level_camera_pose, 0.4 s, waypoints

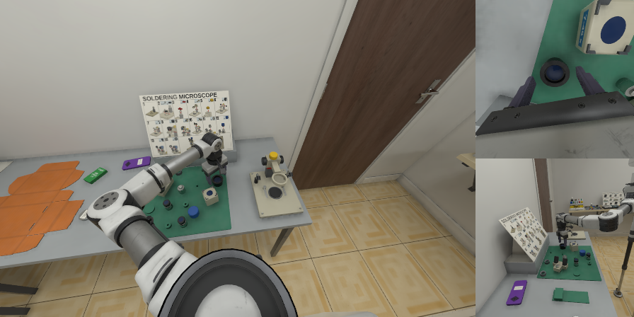R -102 626 482, 0 100 0, -73 0 -68, 79. Base. Camera 680, 0 72 70, 100 0 0
R474657371500600500427500432079 B500500500

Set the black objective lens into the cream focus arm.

R474659371500600500427500432039
